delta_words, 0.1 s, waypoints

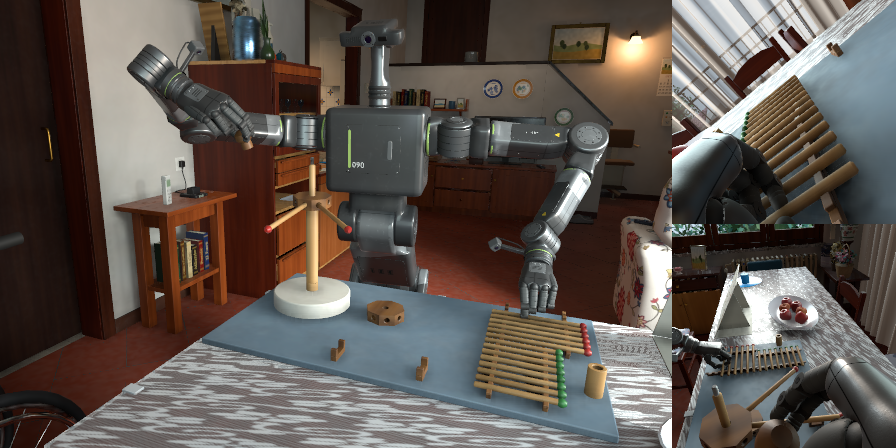R -200 66 1031, 52 76 38, 66 -8 -74, 30, tips 15 25 124, 23 69 125, 6 69 125, -10 43 56, -22 42 51. L 418 457 962, -14 94 -33, 36 35 86, 0, tips 18 -36 106, 19 -56 107, 6 -43 70, -10 -40 62, -21 -40 56. Base. Camera 476, 0 24 97, 100 -1 0

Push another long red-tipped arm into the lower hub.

R right 0 tipaway 0 close 14t501512497i499495498m500495499r500499500l501499501 L left 1 down 1 tipaway 0t501495498i500503498m500500499r500500500l501501499 B500500500
